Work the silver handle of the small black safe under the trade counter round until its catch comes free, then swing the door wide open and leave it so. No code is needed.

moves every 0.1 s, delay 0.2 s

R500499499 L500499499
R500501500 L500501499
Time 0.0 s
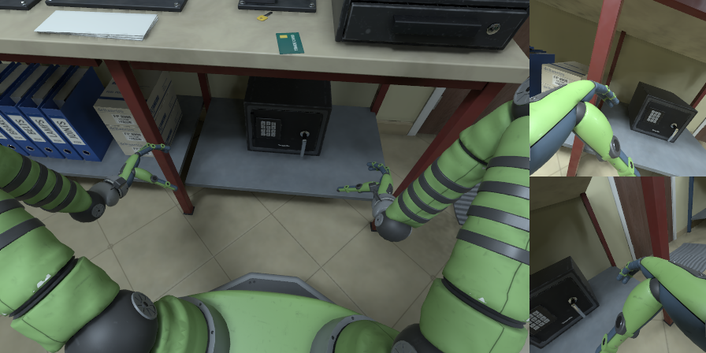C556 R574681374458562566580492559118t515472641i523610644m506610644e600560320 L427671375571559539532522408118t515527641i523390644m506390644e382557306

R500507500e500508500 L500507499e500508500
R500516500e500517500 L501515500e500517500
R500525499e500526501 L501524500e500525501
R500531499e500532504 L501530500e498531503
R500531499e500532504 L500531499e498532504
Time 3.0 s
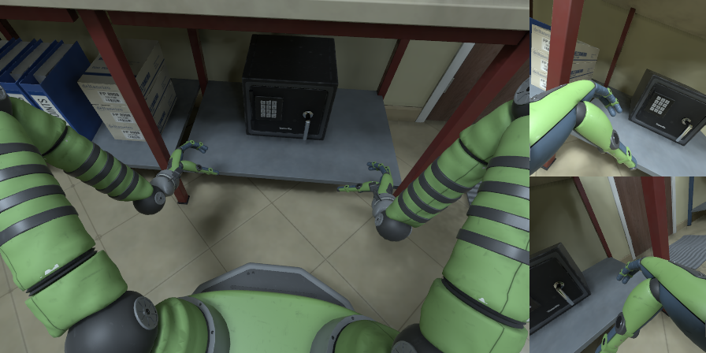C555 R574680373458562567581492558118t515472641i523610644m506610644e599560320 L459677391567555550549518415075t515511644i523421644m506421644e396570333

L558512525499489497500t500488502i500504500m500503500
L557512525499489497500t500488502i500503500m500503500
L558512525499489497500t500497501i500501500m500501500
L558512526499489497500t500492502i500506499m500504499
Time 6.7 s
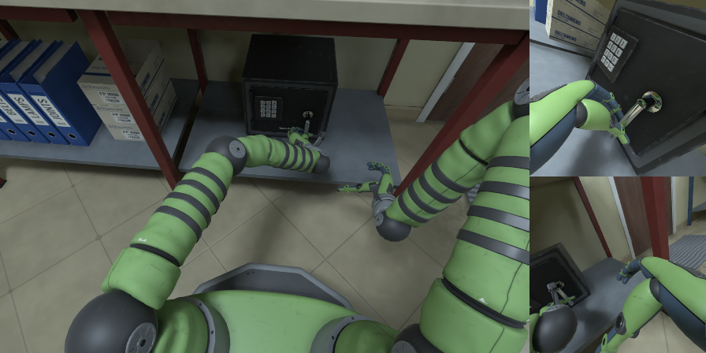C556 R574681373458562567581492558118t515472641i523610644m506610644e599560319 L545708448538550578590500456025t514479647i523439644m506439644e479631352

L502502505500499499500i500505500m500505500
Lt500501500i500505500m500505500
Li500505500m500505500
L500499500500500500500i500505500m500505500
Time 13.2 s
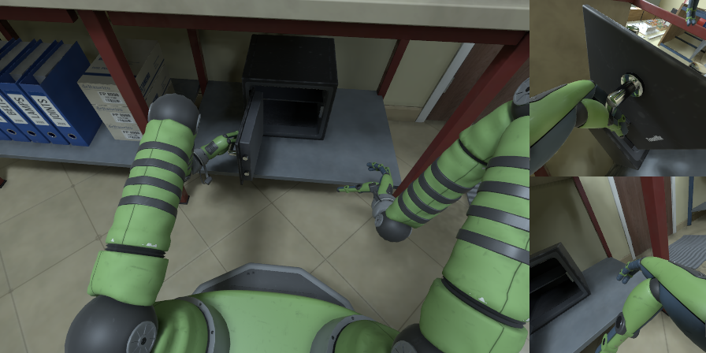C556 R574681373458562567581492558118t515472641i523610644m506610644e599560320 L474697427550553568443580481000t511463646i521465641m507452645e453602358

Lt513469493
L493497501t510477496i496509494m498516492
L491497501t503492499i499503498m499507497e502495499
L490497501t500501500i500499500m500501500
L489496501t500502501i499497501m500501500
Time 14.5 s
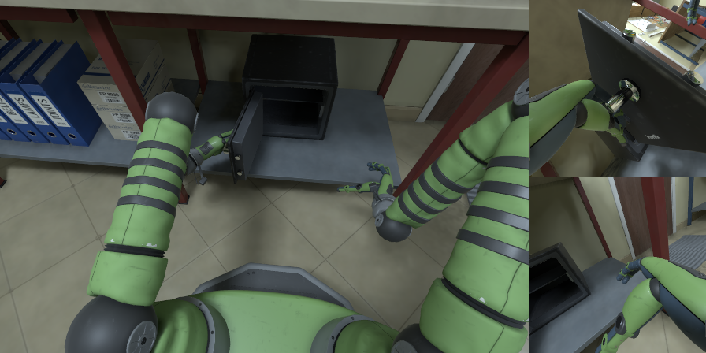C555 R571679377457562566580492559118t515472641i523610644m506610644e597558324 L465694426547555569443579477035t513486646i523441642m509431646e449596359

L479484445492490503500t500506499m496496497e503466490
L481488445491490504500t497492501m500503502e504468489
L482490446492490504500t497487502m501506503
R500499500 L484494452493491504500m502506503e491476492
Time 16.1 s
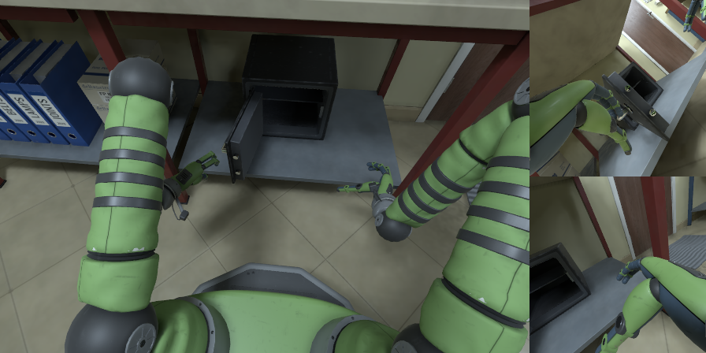C556 R574681373458562567581492558118t515472641i523610644m506610644e599560320 L453689387527570566444567451050t515492646i523427644m506427644e447577351

hold
hold
hold
hold
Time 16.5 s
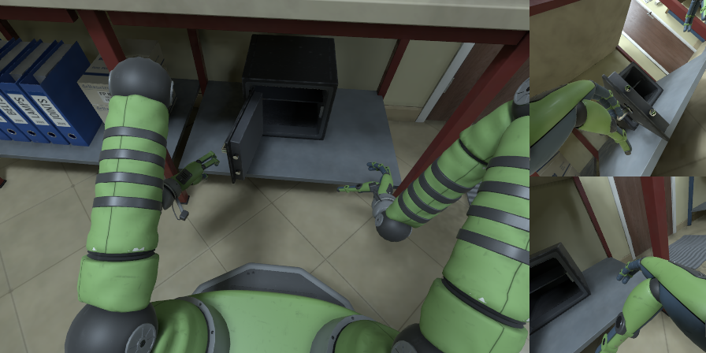C556 R574681373458562567581492558118t515472641i523610644m506610644e599560320 L453689387527570566444567451050t515492646i523427644m506427644e447577351

done
